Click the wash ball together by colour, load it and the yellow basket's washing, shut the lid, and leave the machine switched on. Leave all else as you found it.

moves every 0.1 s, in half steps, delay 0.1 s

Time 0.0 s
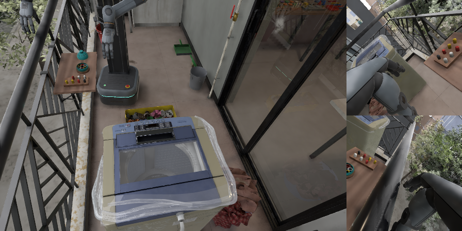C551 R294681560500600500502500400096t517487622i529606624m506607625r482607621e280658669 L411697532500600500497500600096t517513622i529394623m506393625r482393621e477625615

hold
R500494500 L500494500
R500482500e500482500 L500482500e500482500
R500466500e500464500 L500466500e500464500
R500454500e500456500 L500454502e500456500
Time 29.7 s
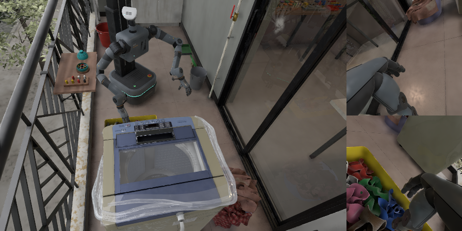C551 R421889551498600506553506415061t516508624i527585625m506586625r484586621e347822632 L556867628500600500421500561096t517513622i529394623m506393625r482393621e534794731

R570466574497480496500
R568466574499480496500
R568466572497478496500
R568466572497478496500e506504499
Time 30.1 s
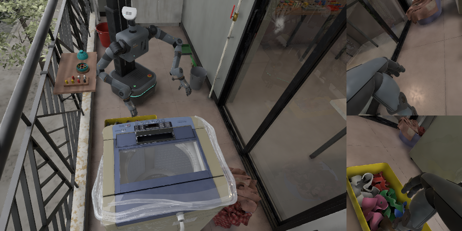C551 R436882568500600504565503424061t516508624i527585625m506586625r484586621e347823635 L556867628500600500421500561096t517513622i529394623m506393625r482393621e534794731

R570464572497480496500e510506496
R568466574497480496500
R568466574497478496500
R570464572497478496500
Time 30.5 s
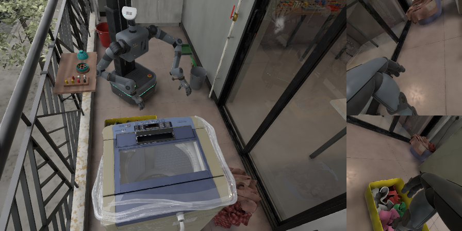C551 R452874584502600501577499436061t516508624i527585625m506586625r484586621e351825635 L556867628500600500421500561096t517513622i529394623m506393625r482393621e534794731

R570464574497480496500
R568466574497480496500
R566466573497480496500
R570464574497480496500
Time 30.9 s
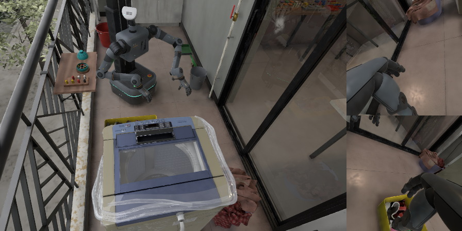C551 R465868598504600499585496447061t516508624i527585625m506586625r484586621e356829634 L556867628500600500421500561096t517513622i529394623m506393625r482393621e534794731

R570466574497480496500
R568466574497478496500
R563468569497480496500
R554472558499484496500
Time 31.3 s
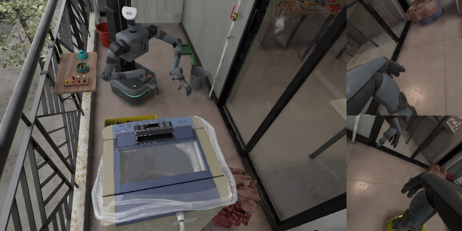C551 R482859616507600497592493463061t516508624i527585625m506586625r484586621e372835631 L556867628500600500421500561096t517513622i529394623m506393625r482393621e534794731

R541480542500488498500
R522490523
hold
hold
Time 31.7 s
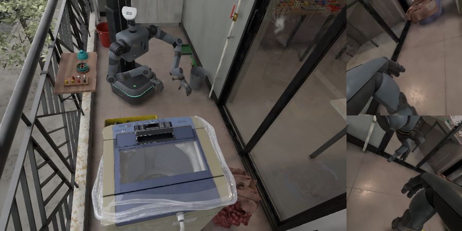C551 R490855624508600497595491469061t516508624i527585625m506586625r484586621e378837630 L556867628500600500421500561096t517513622i529394623m506393625r482393621e534794731

hold
hold
R500498500
R500494500 L500496500
R500488500e499488494 L500488500e500490500
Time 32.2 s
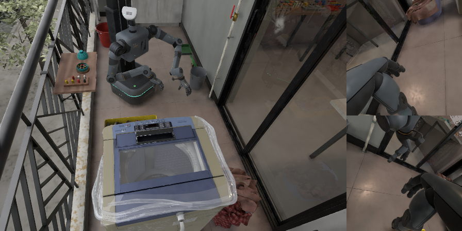C551 R490855624508600497595491469061t516508624i527585625m506586625r484586621e378837630 L556867628500600500421500561096t517513622i529394623m506393625r482393621e534794731

R500482500e497478494 L500478500e500480500
R500474500e498470498 L500472500e500472498
R500466500e498464502 L500468500e500466498
R500458500e500458502 L500460500e500458498
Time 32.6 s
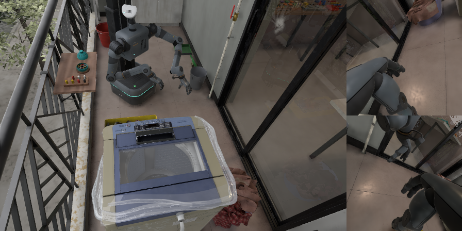C551 R490850623508600497595491469061t516508624i527585625m506586625r484586621e378833629 L556861628500600500421500561096t517513622i529394623m506393625r482393621e534790731

R500454500e500458500 L500452500e500456500
R500448500e504458497 L500446500e502454502
R500450500e502460498 L500450500e502454502
R500456500e500460500 L502456500e500458500
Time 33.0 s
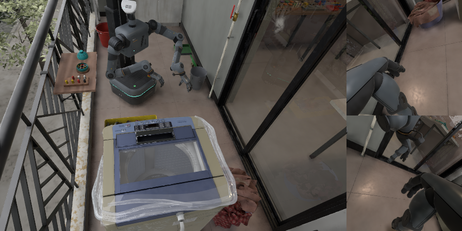C551 R490838624508600497595491469061t516508624i527585625m506586625r484586621e378822629 L556849628500600500421500561096t517513622i529394623m506393625r482393621e535778731

R500460500e498460500 L500460500e500460500
R500460500e500460500 L500460500e500460500
R500462500e498460500 L500462500e500460500
R500460500e498460500 L500460500e500460500
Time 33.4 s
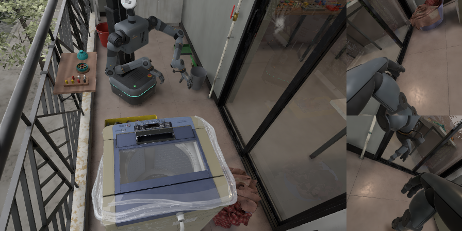C551 R490829623508600497595491469061t516508624i527585625m506586625r484586621e378813629 L556841628500600500421500561096t517513622i529394623m506393625r482393621e535769731

R500460500e498460500 L500460500e500460500
R500458500e500458500 L500458500e500460500
R500456500e500458500 L500456500e500458500
R500458500e498458500 L500458500e500458500
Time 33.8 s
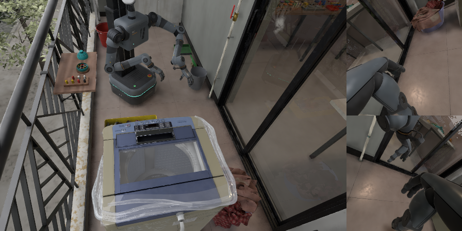C551 R490821623508600497595491469061t516508624i527585625m506586625r484586621e378806629 L556832628500600500421500561096t517513622i529394623m506393625r482393621e535762731

R500458500e500458500 L500458500e500458500
R500460500e498458500 L500460500e500458500
R500456500e500458500 L500456500e500458500
R498460500e498458500 L500458500e500458500
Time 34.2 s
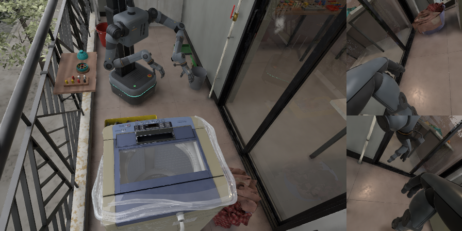C551 R490811623508600497595491469061t516508624i527585625m506586625r484586621e378794629 L556822628500600500421500561096t517513622i529394623m506393625r482393621e535750731

R500458500e500458500 L500458500e500458500
R500456500e500458500 L500458500e500458500
R500460500e500458500 L500460500e500460500
R500460500e498458500 L500460500e500460500
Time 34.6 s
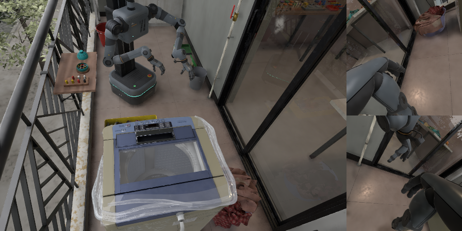C551 R490801623508600497595491469061t516508624i527585625m506586625r484586621e378785629 L556813628500600500421500561096t517513622i529394623m506393625r482393621e535741731

R500458500e500458500 L500456500e500456500
R500458500e500458500 L500458500e500456500
R500458500e500458500 L500458500e500458500
R500458500e500458500 L500458500e500460500
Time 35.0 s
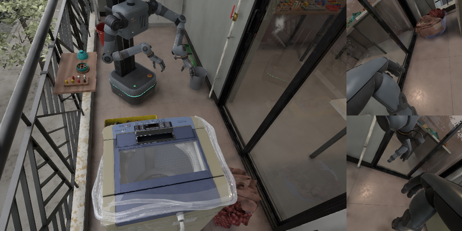C551 R490793623508600497595491469061t516508624i527585625m506586625r484586621e378778629 L557805628500600500421500561096t517513622i529394623m506393625r482393621e535734731

R500456500e500458500 L500456500e500458500
R500458500e500458500 L500458500e500458500
R500460500e498458500 L500460500e500458500
R500462500e498458500 L500464500e500460498
